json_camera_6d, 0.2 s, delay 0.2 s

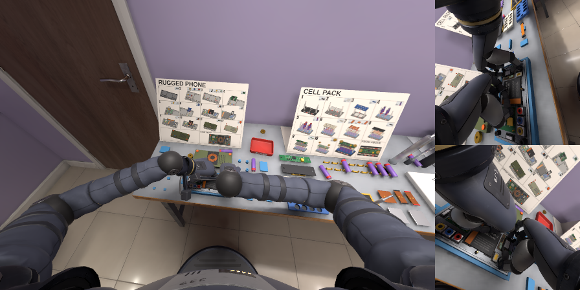R 28 151 632, 0 65 76, 12 -75 65, 19, tips 17 23 107, 17 71 108, 6 44 67, -10 42 59, -21 40 54. L -48 145 639, -5 55 84, -94 26 -23, 0, tips 18 -39 104, 20 -51 104, 7 -45 63, -10 -43 56, -22 -42 51. Base. Head 0 50. Camera 1378, 0 -65 -76
{"right": {"position": [0.028, 0.151, 0.632], "rotation": [-0.993, -0.091, 0.076, 0.118, -0.753, 0.647], "gripper": 0.019, "thumb": [0.017, 0.023, 0.107], "index": [0.017, 0.071, 0.108], "middle": [0.006, 0.044, 0.067], "ring": [-0.010, 0.042, 0.059], "little": [-0.021, 0.040, 0.054]}, "left": {"position": [-0.048, 0.145, 0.639], "rotation": [0.349, 0.794, -0.498, -0.936, 0.264, -0.234], "gripper": 0.000, "thumb": [0.018, -0.039, 0.104], "index": [0.020, -0.051, 0.104], "middle": [0.007, -0.045, 0.063], "ring": [-0.010, -0.043, 0.056], "little": [-0.022, -0.042, 0.051]}, "base": [0.000, 0.000, 0.000], "head": [0.001, 0.868]}

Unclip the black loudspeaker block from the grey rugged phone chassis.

{"right": {"position": [0.027, 0.147, 0.631], "rotation": [-0.993, -0.092, 0.073, 0.117, -0.756, 0.644], "gripper": 0.004, "thumb": [0.018, 0.044, 0.098], "index": [0.021, 0.050, 0.097], "middle": [0.006, 0.045, 0.065], "ring": [-0.010, 0.042, 0.059], "little": [-0.021, 0.041, 0.053]}, "left": {"position": [-0.053, 0.156, 0.649], "rotation": [0.347, 0.793, -0.500, -0.935, 0.251, -0.251], "gripper": 0.000, "thumb": [0.018, -0.042, 0.104], "index": [0.020, -0.050, 0.106], "middle": [0.007, -0.045, 0.063], "ring": [-0.011, -0.043, 0.056], "little": [-0.021, -0.041, 0.051]}, "base": [0.000, 0.000, 0.000], "head": [0.001, 0.866]}
